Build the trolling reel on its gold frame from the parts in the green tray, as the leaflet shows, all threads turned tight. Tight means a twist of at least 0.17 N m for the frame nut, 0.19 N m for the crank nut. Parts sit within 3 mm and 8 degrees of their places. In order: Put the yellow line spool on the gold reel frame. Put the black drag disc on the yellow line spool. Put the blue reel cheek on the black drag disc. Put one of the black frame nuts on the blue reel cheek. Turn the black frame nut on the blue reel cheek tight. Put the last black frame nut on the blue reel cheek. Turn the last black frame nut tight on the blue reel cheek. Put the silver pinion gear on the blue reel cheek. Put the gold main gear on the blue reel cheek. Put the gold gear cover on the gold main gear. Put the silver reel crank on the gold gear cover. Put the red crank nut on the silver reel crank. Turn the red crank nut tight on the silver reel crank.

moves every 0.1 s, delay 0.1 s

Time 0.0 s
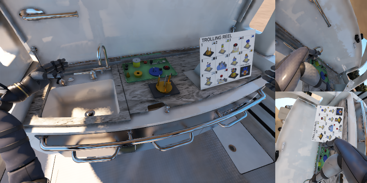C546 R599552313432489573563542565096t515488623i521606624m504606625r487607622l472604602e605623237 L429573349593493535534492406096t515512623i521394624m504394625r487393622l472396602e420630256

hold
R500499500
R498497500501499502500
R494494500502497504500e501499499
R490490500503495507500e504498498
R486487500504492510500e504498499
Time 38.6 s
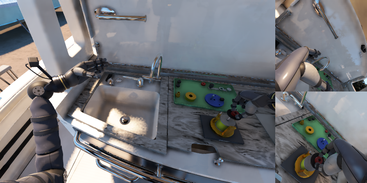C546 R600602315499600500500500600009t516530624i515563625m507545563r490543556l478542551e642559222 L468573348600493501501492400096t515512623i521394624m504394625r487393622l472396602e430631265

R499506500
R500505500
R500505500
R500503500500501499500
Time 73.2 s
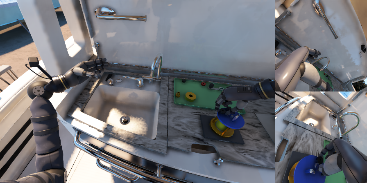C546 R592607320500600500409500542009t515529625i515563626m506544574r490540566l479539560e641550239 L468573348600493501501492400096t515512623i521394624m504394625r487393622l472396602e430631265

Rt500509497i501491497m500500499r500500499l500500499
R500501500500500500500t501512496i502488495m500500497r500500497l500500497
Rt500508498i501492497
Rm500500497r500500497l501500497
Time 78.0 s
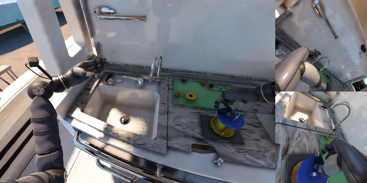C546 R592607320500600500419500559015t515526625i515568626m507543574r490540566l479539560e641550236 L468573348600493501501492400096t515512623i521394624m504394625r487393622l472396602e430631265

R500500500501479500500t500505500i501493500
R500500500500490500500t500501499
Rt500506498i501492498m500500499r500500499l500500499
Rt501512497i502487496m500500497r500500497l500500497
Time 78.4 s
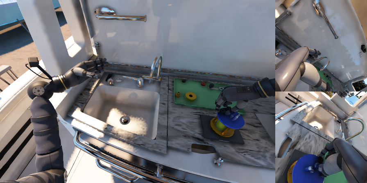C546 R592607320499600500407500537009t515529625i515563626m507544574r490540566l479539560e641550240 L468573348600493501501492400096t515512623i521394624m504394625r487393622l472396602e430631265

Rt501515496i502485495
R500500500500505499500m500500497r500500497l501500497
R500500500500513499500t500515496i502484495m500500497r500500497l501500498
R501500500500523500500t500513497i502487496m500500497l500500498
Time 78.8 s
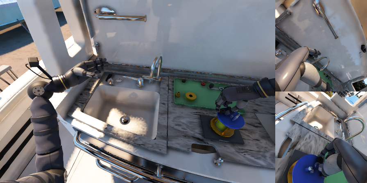C546 R592607320500600499408500540007t516530624i515561626m507544571r491540563l479539557e641550240 L468573348600493501501492400096t515512623i521394624m504394625r487393622l472396602e430631265

R501500500500532500500t500509498i501491497m500500497r500500497l500500498
R501500500500537500500t500508498i501492497m500500497l500500498
R501500500501539500500t501509498i502490497m500500497r499500497l500501498
R501500500501538500500t501508498i502491497m500500497r499501498
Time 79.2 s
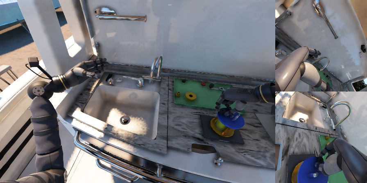C546 R592607320500600499434501576008t515530624i515562626m507544567r491540560l479540554e642551232 L468573349600493501500492400096t515512623i521394624m504394625r487393622l472396602e430631265

R501500500500538500500t501510498i502488497l500501499
R501500500500539500500t501511497i501487496m500501498r500501499l500501499
R501500500500540499500t501512496i501485495r500501499
R501501499500543499500t501513496i502483495r500501499l500501499e495490527
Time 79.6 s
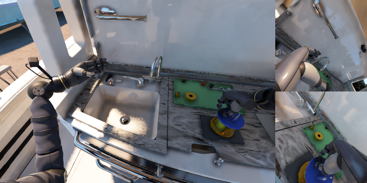C546 R592607320500600500487500599007t515531624i516563626m507544564r490541558l478541552e642552230 L468573348600493501500492400096t515512623i521394624m504394625r487393622l472396602e430631265

R502500499500547500500t501513496m500500499r500501499
R502500499500549500500i503483494r500501499
R501501499499550500500r500501499l500500499
R501500499499550500500t500511497i503485495e480488551
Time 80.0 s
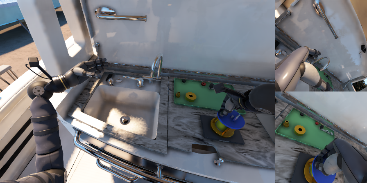C546 R593607320499600500554500584007t516532624i515562626m507545563r490542557l478542551e640548245 L468573348600493501501492400096t515512623i521394624m504394625r487393622l472396602e430631265

R501500498499549499500t500511497i502487496
R500500498499549499500t500509497i501488496e477493542
R500500498499548499500t500506498i500492497e474482537
R500500497499544499500t499508498i500490497m500500501l501500501e476477528
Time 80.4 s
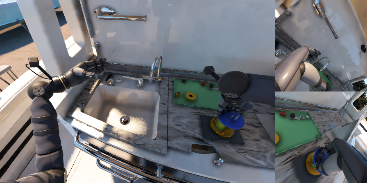C546 R593608320499600500597501524008t516531624i516562626m507545563r490543556l478542551e630544265 L468574348600493501501492400096t515512623i521394624m504394625r487393622l472396602e430631265

R499499497500538500500t500508498i501491498e480482520
R499499498500526500500t500504499i501496499m499500500l501500500
R500499499500513500500t500499500i501500500m500500499l500500499e493493506
R500500500500498500500t500498500i500502500e496487500
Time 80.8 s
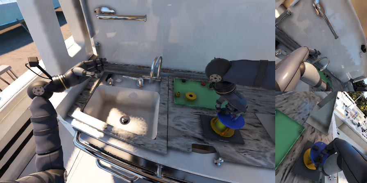C546 R593607320500600500594500467009t516530624i516562626m506545563r490543556l478542551e622536275 L468573348600493501501492400096t515512623i521394624m504394625r487393622l472396602e430631265

R500499500500485500500t500497500i499503500e501490495
R500499500500470500500t501497500i500504500
R501499500500456501500t500498500i500504500m500500502r500500501l500500501
R501499500500450501500m500499506r500500503l501497503
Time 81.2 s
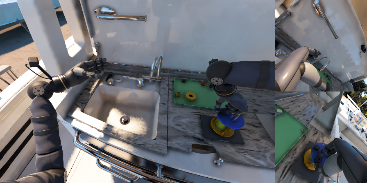C546 R593607320500600500600500499014t516526624i516566626m507545562r490543556l478542550e626534269 L468573348600493501500492400096t515512623i521394624m504394625r487393622l472396602e430631265

R501499500500449500500t499500500i499501500r500499504l500499504
R500500500500449500500i499501500m499500506r500499502l500499503
R499500500500448501500m499500505r500498504l500500502
R500500500501449501500m500500505r500498504e523529446
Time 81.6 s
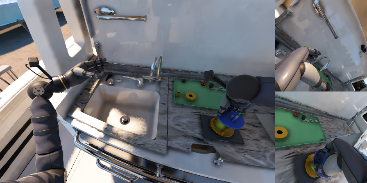C546 R592607320500600499571501570015t515526624i515568626m506544569r490542560l478540554e637539250 L468573348600493501500492400096t515512623i521394624m504394625r487393622l472396602e430631265

R500500500501451501500l501500502
R501500500501454501500m500500502r500500502
R501499501501457501500r500500502l500500502
R500499501501460501500r500500502l500500502
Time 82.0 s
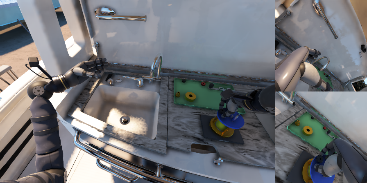C546 R592607320500600499506501600015t515526624i515568626m507543574r490540564l479540556e642548232 L468573349600493501500492400096t515512623i521394624m504394625r487393622l472396602e430631265

R500499501500462501500r500500502
R500500501500463501500l500500502
R500500501500463501500
R500500501500462501500
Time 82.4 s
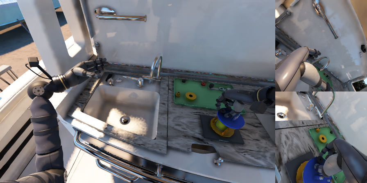C546 R592607320500600499450501586015t515526624i515568626m506543574r490540566l478540559e642550231 L468573349600493501501492400096t515512623i521394624m504394625r487393622l472396602e430631265

R500500501501461501500t500502500i500497500l501499501e498502518
R499500500501465500500t500505500i501494500
R500501499500472500500i501493500
R500501500500483500500t499505500i500493500
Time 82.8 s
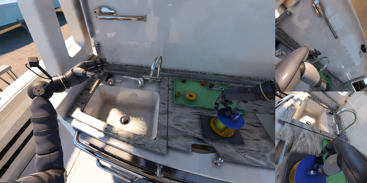C546 R592607320500600500412500548011t516528625i516564626m506543574r490540566l479539560e641550239 L468573348600493501501492400096t515512623i521394624m504394625r487393622l472396602e430631265

R499500500500493500500t500501499i500497499
Rt500507498i501493497m500500499r500500499l500500499
Rt501512496i502488495m500500497r500500497l500500497
Rt501516495i502486495l501500497
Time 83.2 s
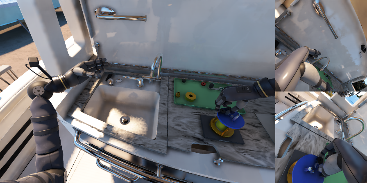C546 R592607320500600500407500538009t515529624i516562626m506543574r490540566l479539560e641550240 L468573348600493501501492400096t515512623i521394624m504394625r487393622l472396602e430631265

R500500500500507500500t501515496m500500497r500500497
R500500500500516500500m500500497r500500497l501501497
R501500500500526500500i502487496m500500497r500500497
R501500500500535500500m500500497r500500497l500500498
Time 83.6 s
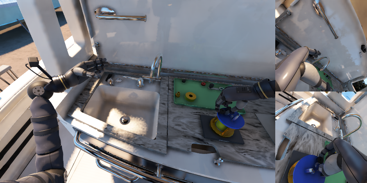C546 R592607320500600500415500553007t515530624i515561625m506544569r491540562l479540556e642551236 L468573348600493501500492400096t515512623i521394624m504394625r487393622l472396602e430631265

R501500500500539500500t502514496m500500497r500500497l500500498
R501500500500539500500
R501500500500538500500m500500497r500501498l500501498
R501500499500538499500
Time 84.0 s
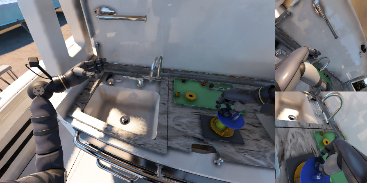C546 R592607320500600499458500591007t515531624i515562625m507544566r491540559l479540553e642552230 L468573348600493501500492400096t515512623i521394624m504394625r487393622l472396602e430631265

R501500499500539499500
R501500499500541500500t502512496m500501498r499501499l500501499
R501500499500545500500e494490531
R501500499500548499500
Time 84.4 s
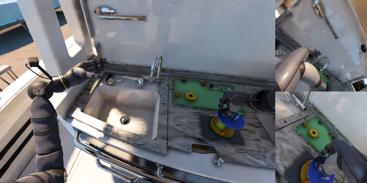C546 R592607320499600500518500598007t516532624i515563626m507544563r490541557l479541552e641550237 L468573348600493501501492400096t515512623i521394624m504394625r487393622l472396602e430631265

R500500499500549499500t500512497r500501499
R500500499499549500500e482489551
R500500499499549500500
R500500498499549499500e478493545
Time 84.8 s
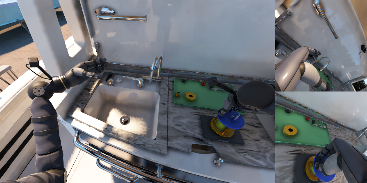C546 R593608320499600500580501560008t516531624i515562626m507545563r490542556l478541551e635546258 L468574348600493501501492400096t515512623i521394624m504394625r487393622l472396602e430631265

R500500498499549499500e476488540
R500500498499547499500e476481533
R500500498500541500500e477478525
R500499498500532500500t500508498i502490497r500501500e482483517
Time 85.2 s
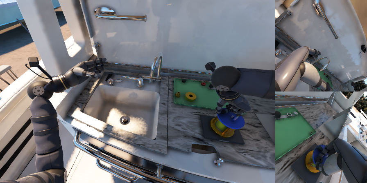C546 R593608320500600500600500500008t516531624i515562625m507545563r490542556l478541551e627541270 L468573348600493501501492400096t515512623i521394624m504394625r487393622l472396602e430631265

R500499498500520500500t500502500i500498500r500501500
Rt500499500i500501500r500499500e495492503
R500500499500494500500t500498500i499503500r500499500
R500499499500479500500t500497500i500504500e504493492
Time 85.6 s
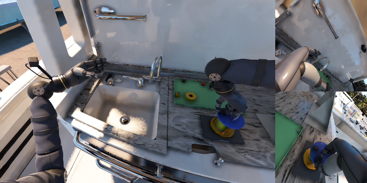C546 R593607320500600500595500469011t516529625i516563626m507545563r490542556l478541551e621534274 L468573348600493501501492400096t515512623i521394624m504394625r487393622l472396602e430631265

R500499500500464501500
R500499500500453501500i500503500m500500502r500500502l500499501
R501499500500449500500t499499500m500499507l500499504
R501499500500448500500m500498508r500499506l500499503
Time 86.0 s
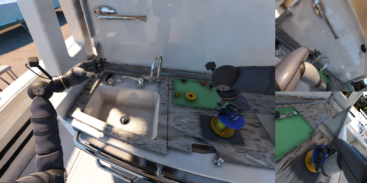C546 R593607320500600499596500527014t516526625i515567626m507545564r490541557l478541552e629534263 L468573348600493501500492400096t515512623i521394624m504394625r487393622l472396602e430631265

R500500500500448501500m500498504
R499500501501449501500m500499503r500500502l500500502
R499500500501450501500m500500502r500500502e521528447
R500499500501451500500r500500502
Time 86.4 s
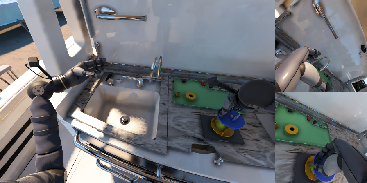C546 R592607320500600499549501587014t515526625i515568626m507542571r490541562l478540555e640543242 L468573348600493501500492400096t515512623i521394624m504394625r487393622l472396602e430631265

R501499501501455500500m500500502r500499503l500500502
R500500501500459501500m499500502r500500502
R500500501500461501500r500500502l500500502
R501499501501462501500m500501501l501499502
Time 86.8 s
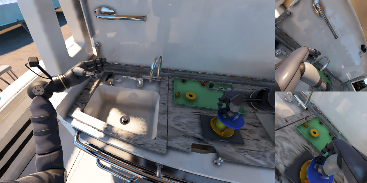C546 R592607320501600499491501600014t515526625i515568626m507542573r490540565l478540557e642548232 L468573349600493501500492400096t515512623i521394624m504394625r487393622l472396602e430631265

R501499501501463502500m500501501
R500500500500462501500
R500500500500461500500
R500500501500462501500t500506500i500494500e498503520
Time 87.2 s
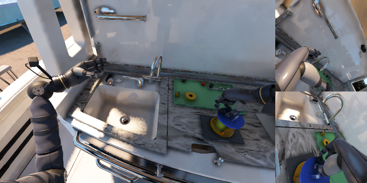C546 R592607320501600500432501573015t515526625i515568626m506543574r490540566l479539559e642549234 L468573349600493501501492400096t515512623i521394624m504394625r487393622l472396602e430631265

R499500501500468501500
R499502500500476500500t500506500i500493500
R500501500500487500500t500500499i501493500
R500500500500496500500t500505499i501495499
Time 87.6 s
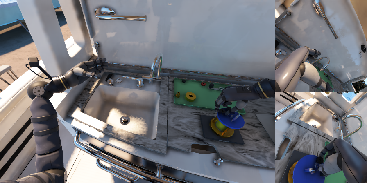C546 R592607320500600500408500538009t516529625i515563626m506543574r490540566l479539559e641550240 L468573348600493501501492400096t515512623i521394624m504394625r487393622l472396602e430631265

Rt500511497i501491497m500500498r500500498l500500499
Rt501517495i502487494m500500497r500500497l500500497
R500500500500502500500t501518495i502486495m500500497l501500497
R500500500500510500500i502485495m500500497r500500497
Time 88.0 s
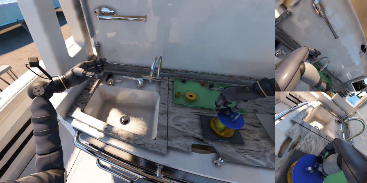C546 R592607320500600500407500537008t516530625i516561626m506544573r490540565l479539558e641550240 L468573348600493501501492400096t515512623i521394624m504394625r487393622l472396602e430631265

R500500500500520500500m500500497r500500497l501501498
R501500500500530500500t500516495m500500497l500500498
R501500500500537499500m500500497r500500497l500500498
R501500501500538499500m500500497l500500498
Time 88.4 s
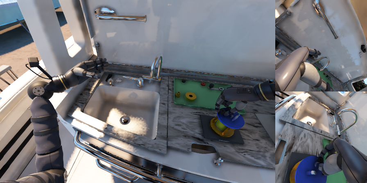C546 R592608320500600499421500562007t516531625i515562626m506544569r491540561l479540555e642551235 L468573349600493501500492400096t515512623i521394624m504394625r487393622l472396602e430631265

R501500501501538500500m500500497r499500497l500501498
R501500500501538500500
R502500500500539500500m500500497r500501498l500501498e499495502
R502500500500540500500
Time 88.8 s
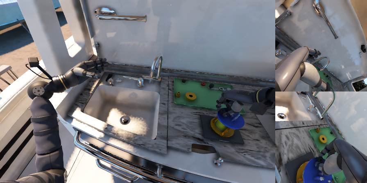C546 R592608320500600500468500595006t515532624i515562626m506544565r490540558l479540553e642552229 L468573348600493501500492400096t515512623i521394624m504394625r487393622l472396602e430631265

R502500500500542499500
R502500499500546499500m500501499r499501499l500501499
R502500499500549500500
R502500499499550500500
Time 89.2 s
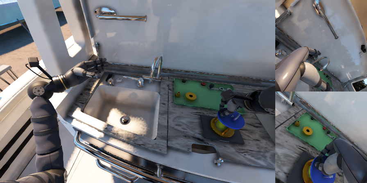C546 R592608320500600500540500591007t516532624i515562626m506544563r490541557l478541551e640548243 L468573348600493501501492400096t515512623i521394624m504394625r487393622l472396602e430631265

R501500498499550500500r500502499
R501500498499549499500e479491548
R501500498499549499500
R500500497499549499500e474483539
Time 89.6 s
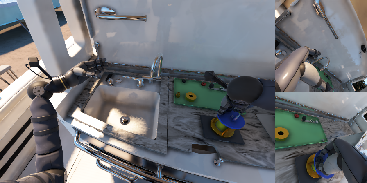C546 R593608320499600500588501547007t516531624i515562626m506545563r490543556l478542551e634545259 L468574348600493501501492400096t515512623i521394624m504394625r487393622l472396602e430631265

R500500497499546500500e474474531
R500500497499540500500e478479523
R500500497499530500500t499508498i501492498e485485514
R500500497499518500500t499500500i500501500
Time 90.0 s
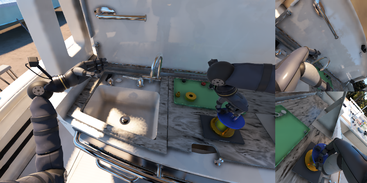C546 R593607320500600500597500475007t517531624i515562626m506545563r490543556l478542551e622536274 L468573348600493501501492400096t515512623i521394624m504394625r487393622l472396602e430631265

R500499497499503501500t500499500i500502500
R500499497500489501500t500498500i499503500
R500499498500475501500t500497500i500503500
R500499500500460501500t500496500i500504500m500500502r500499502l500499501e514496480
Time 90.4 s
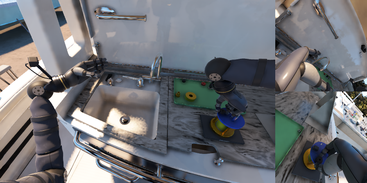C546 R593607320500600500596500473011t517528625i515564626m506545563r490543556l478542551e622535274 L468573348600493501501492400096t515512623i521394624m504394625r487393622l472396602e430631265

R501499501500451500500t499498500m500497504r500497503l501498505
R500499500500448500500m500500505r500498506l500499504e524502463
R500500500500448501500i500501500m500500504r500499504l501498504
R500500500500449501500m500502505l500499504e528521449
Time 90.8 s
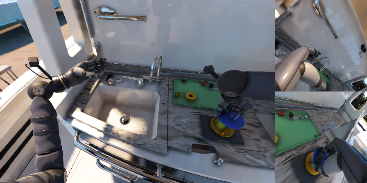C546 R593607320500600499587500550015t516526625i515568626m506544567r490540560l478540555e633537257 L468573348600493501500492400096t515512623i521394624m504394625r487393622l472396602e430631265

R500500500501449501500m500500506r500500502l501499504
R500500500501450501500r500500502l500500503
R500499500501452501500m500499503r500500502
R500499501501456501500r500500502
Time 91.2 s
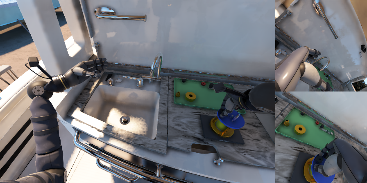C546 R592607320500600499527501596015t516526625i515568626m507544573r490540563l478539559e641546236 L468573349600493501500492400096t515512623i521394624m504394625r487393622l472396602e430631265

R500500501500460501500r500500502
R500501501500462501500r500500502
R500500501500463501500
R500499500500463501500
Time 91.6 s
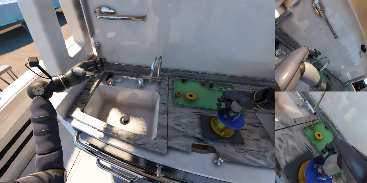C546 R592607320501600499466501594015t516526625i515568626m507543574r490540565l478539559e642550230 L468573348600493501501492400096t515512623i521394624m504394625r487393622l472396602e430631265

R500499500501462501500
R500500501501462501500
R500500501500464500500t499507500i500494500e498504520
R499501500500470500500
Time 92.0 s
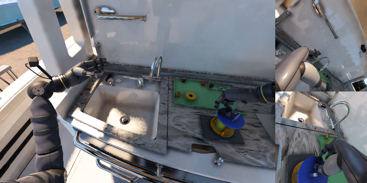C546 R592607320500600500425500566015t516526625i515568626m507543574r490540566l478539559e642549234 L468573349600493501501492400096t515512623i521394624m504394625r487393622l472396602e430631265

R499503500500478501500t499506500i500494500
R500501500500489501500t500503499
Rt500508498i501493498
Rt500513496i502488496m500500497r500500497l501501498
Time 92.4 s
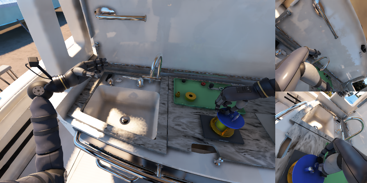C546 R592607320499600500408499538009t516530625i515563626m507543574r490540566l478539559e641551240 L468573349600493501501492400096t515512623i521394624m504394625r487393622l472396602e430631265

Rt501517495i503484495
R500500500500503499500t500515495i502487495m500500497r500500497l501501497
R500500500500512499500t500516495i502486495m500500497r500500497
R500500501500523500500t500512497i501490497m500500497l500500498
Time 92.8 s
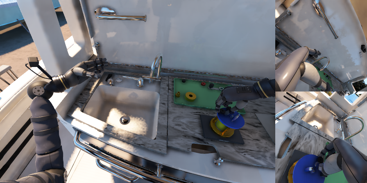C546 R592607320500600500411500546007t515531625i516562625m507543570r490540562l479540556e641551238 L468573348600493501501492400096t515512623i521394624m504394625r487393622l472396602e430631265

R501500501500532500500t500507498i501494498m500500497r500500497l500500498
R501500500500538500500m500500497l500500498
R501500500501539500500m500500497r500501498l500501498
R500500500501538500500t502508498i501491498m500501498l500501498
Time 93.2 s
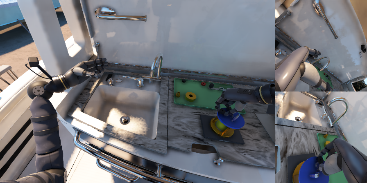C546 R593607320500600500447500585007t514531624i516563625m507544566r490541559l479541554e642552230 L468573348600493501500492400096t515512623i521394624m504394625r487393622l472396602e430631265

R500500500500538500500t502510497i501489497m500501498r500501498
R501500500500539500500t502511497i501488497m500501498l500501498
R501500500500539500500t503513497i502486496r499501498e497494515
R501500500500543499500t503514496i502485495m500500498
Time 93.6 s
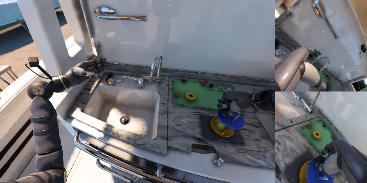C546 R592608320500600500495500600007t514532624i515563626m507545564r490542557l478542552e642552230 L468573348600493501501492400096t515512623i521394624m504394625r487393622l472396602e430631265

R501500500500547499500i502484495
R500501500500549500500r500501499e488488547
R500500500500549500500
R501500499499549500500
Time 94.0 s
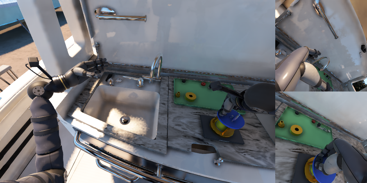C546 R593608320500600501569500573007t515531624i515562626m507545563r490543556l478542551e638547251 L468574348600493501501492400096t515512623i521394624m504394625r487393622l472396602e430631265

R500500499499549500500e478493547
R500500499499549499500t501511497i502489497e476490543
R500501499499548499500t500507498i501493498e474480537
R500500498499543500500m500500501r500500501e475474528
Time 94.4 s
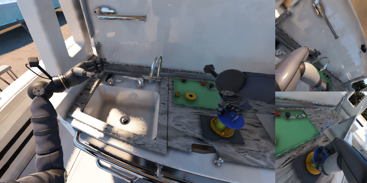C546 R593607320500600500600500507008t515531625i516562626m507545563r490543556l478542551e627541269 L468573348600493501501492400096t515512623i521394624m504394625r487393622l472396602e430631265

R500500498500537500500e480480520
R500500499500526500500t500503499i500497499r500500501
R500500499500513500500t500499500i500501500m500500499r500500499
R500500499500499500500t500499500i500502500e499497500
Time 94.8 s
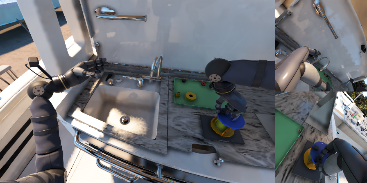C546 R593608320500600500594500467009t515529625i515563625m507545563r490543557l478542551e622537275 L468573348600493501501492400096t515512623i521394624m504394625r487393622l472396602e430631265

R500499499500486500500t500498500i500503500
R500499500500470500500t500497500i500504500
R501499501500456501500t500496500i500504500
R501499500500450501500t500498500i500502500m500499505r500500503l501498502e522498467
